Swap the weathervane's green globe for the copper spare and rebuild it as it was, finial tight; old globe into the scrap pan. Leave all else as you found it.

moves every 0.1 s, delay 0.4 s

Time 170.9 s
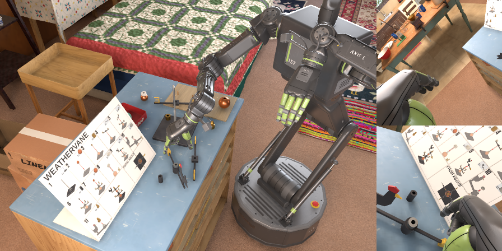C544 R486745477497600496405496469058t515497625i515595626m507544574r490540566l479539560e522709565 L572667441500600500561501580096t515512623i521394624m504394625r487393622l472396602e643630410

R518499531496476496500m500500502l500500502e499484549
R518500531496476496500t500498500
R518500531497476496500
R518500531498476495500
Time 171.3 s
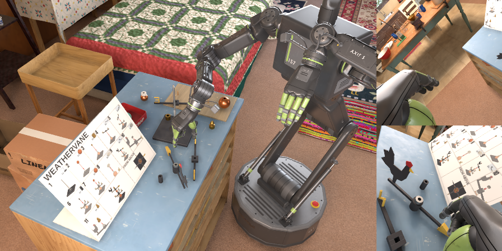C544 R494746489503600491420497440052t515501625i515593626m506544573r490540565l479539559e522707587 L572667441500600500561501580096t515512623i521394624m504394625r487393622l472396602e643631410

R517500530498477495500
R517500530498477495500
R518501530499476495500
R518501530499476495500
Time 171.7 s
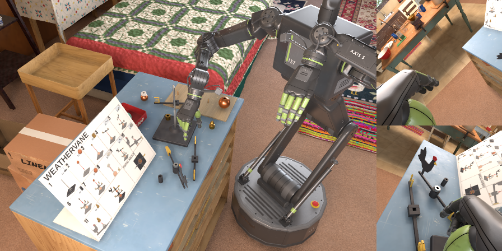C544 R502746502513599489446498416056t515498625i515595626m506544574r490540566l478539560e523699604 L572667441500600499561501580096t515512623i521394624m504394625r487393622l472396602e643631410

R518500529500476495500
R517500529500476495500
R518501529501476495500
R519501529501476495500
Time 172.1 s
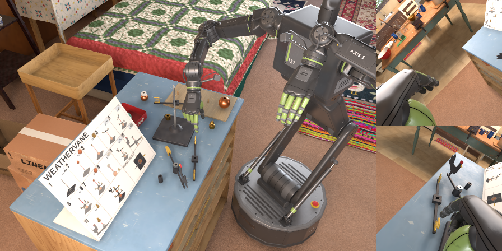C544 R511746515523597493478498402056t515498625i515595626m506544574r490540566l478539560e525692614 L572667441500600499561501580096t515512623i521394624m504394625r487393622l472396602e643631410

R518500529502476495500
R519501529503476495500
R520501528503476495500
R520501528503476496500
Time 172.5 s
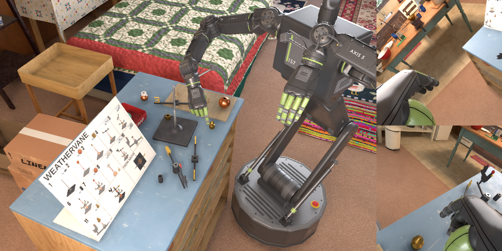C544 R518747526530595501508498400056t515498625i515595626m506544574r490540566l478539560e527690617 L572667441500600499561501580096t515512623i521394624m504394625r487393622l472396602e643631410

R519501528504476496500
R519500528504477496500
R518500525504479497500
R516501521504482498500
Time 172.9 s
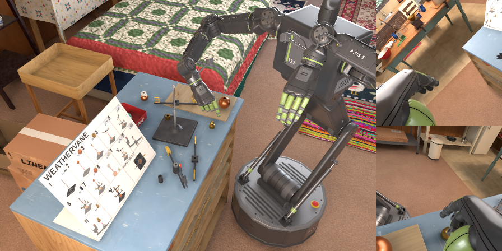C544 R526747538534593514542499409056t515498625i515595626m506544574r490540566l478539560e527690618 L572667441500600499561501580096t515512623i521394624m504394625r487393622l472396602e643631410

R512500515503487499500
R508499510502491499500
R504499506
hold
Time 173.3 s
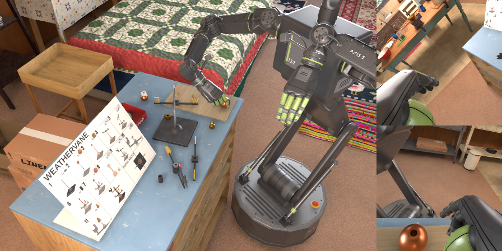C544 R535747551531590531572499430056t515498625i515595626m506544574r490540566l478539560e527690617 L572667441500600499561501580096t515512623i521394624m504394625r487393622l472396602e643631410

hold
hold
hold
hold
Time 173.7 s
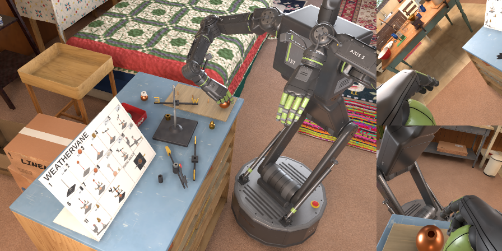C544 R537747555529588537579500439056t515498625i515595626m506544574r490540566l478539560e527690617 L572667441500600499561501580096t515512623i521394624m504394625r487393622l472396602e643631410

R502499499
hold
R502499499
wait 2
R503507502t500504500i500497500
R505515503
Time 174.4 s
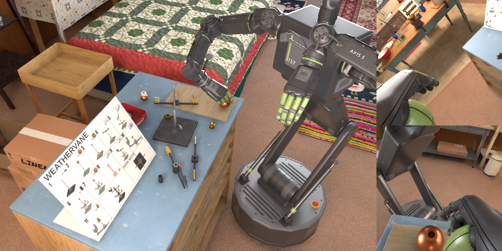C544 R538747555529588537579500439056t515498625i515595626m506544574r490540566l478539560e527691617 L572667441500600499561501580096t515512623i521394624m504394625r487393622l472396602e643631410

R506517504
R505515503t500503500i500498500
R504509502t500503500i500498500
Rt500503500
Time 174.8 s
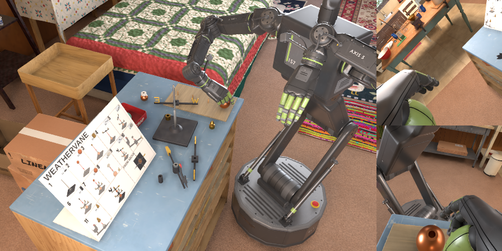C544 R539750555529588537579500439052t515501625i515593626m506544574r490540566l478539560e528692617 L572667441500600499561501580096t515512623i521394624m504394625r487393622l472396602e643631410

Rt500503500i500498500
Rt500503500i500498500
Rt500503500i500498500
Rt500503500i500498500
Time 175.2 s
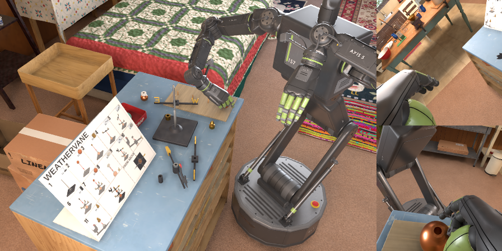C544 R540755556529588537579500439046t515505625i515590626m506544574r490540566l478539560e528693617 L572667441500600499561501580096t515512623i521394624m504394625r487393622l472396602e643631410

Rt500503500i500498500
Rt500503500i500498500
Rt500503500i500497500
hold
Rt500503500i500498500
Rt500498500i500497500
hold
Ri500497500
Ri500497500
Rt500499500i500496500
Rt500499500i500495500
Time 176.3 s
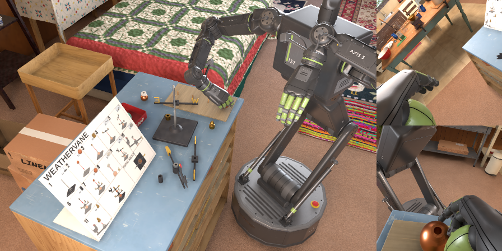C544 R540755556529588537579500439039t515510625i515584626m506544574r490540566l478539560e528693617 L572667441500600499561501580096t515512623i521394624m504394625r487393622l472396602e643631410

Ri500495500
Rt500499500i500494500
Rt500504500i500495499r500500499l501500499
Rt501511499i501489498m500500497r500500497l501500497
Rt501519498i502484496
